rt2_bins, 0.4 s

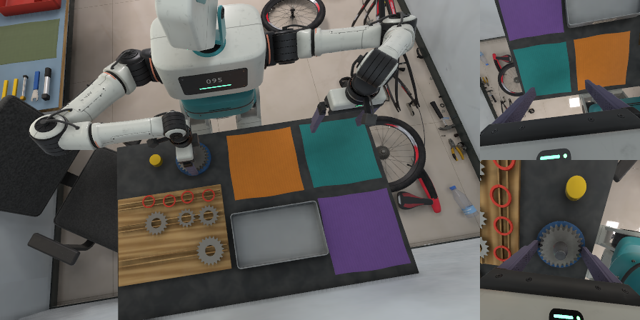R 292 -124 30, 0 0 -100, -100 -1 0, 112. L 329 339 218, 0 0 -100, 0 -100 0, 128. Base. Camera 635 23 939, -32 2 -95, 15 99 -3

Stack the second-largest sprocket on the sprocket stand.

0 128 128 134 128 128 128 32 128 128 128 128 128 128 0 128 128 128
